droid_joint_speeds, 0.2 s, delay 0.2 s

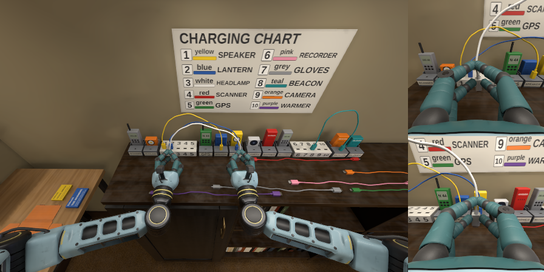R joints 30 44 -76 116 127 70 8, 524 -128 112, 100 1 0, 1 -100 0, 0, tips 19 -3 131, 19 6 132, -19 13 131, -19 -14 130. L joints 33 43 -80 115 127 74 9, 524 128 111, 100 1 1, 1 -100 -1, 0, tips 19 2 131, 19 -7 132, -19 -6 130, -19 16 130. Torso joints 871. Base. Head 0 43. Camera 137 2 577, 73 0 -68, 0 -100 0

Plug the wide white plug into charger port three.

[0.00, 0.00, 0.00, 0.01, 0.00, 0.01, -0.01, 1.00, 0.000, 0.000, 0.000, 0.000, 0.000, 0.000, 0.000, 0.000, 0.000, 0.000, 0.000, 0.000, 0.00, 0.01, 0.00, 0.01, 0.00, 0.00, 0.00, 1.00, 0.000, 0.000, 0.000, 0.000, 0.000, 0.000, 0.000, 0.000, 0.000, 0.000, 0.000, 0.000, 0.000, -0.004, 0.150, 0.00, 0.00, 0.00]
